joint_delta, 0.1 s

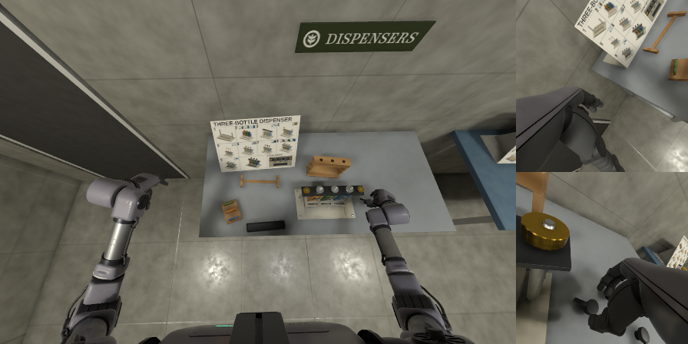R joints -11 33 75 7 -37 48, 381 -581 54, 0 0 -100, 79 -61 0, 42, tips 15 18 124, 23 76 125, 5 75 125, -11 40 66, -27 38 59. L joints -6 35 122 29 -88 -2, 394 404 240, -22 22 -95, -92 26 28, 96, tips 15 12 123, 26 -105 124, 5 -106 125, -16 -106 122, -40 -102 103. Torso joints 729. Base. Camera 216 -2 917, 36 -1 -93, -3 -100 0

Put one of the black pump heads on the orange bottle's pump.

R521480451488530486500t499500500i500501500m500500500r500500500l500500500 L500499500500500500500 B500500500
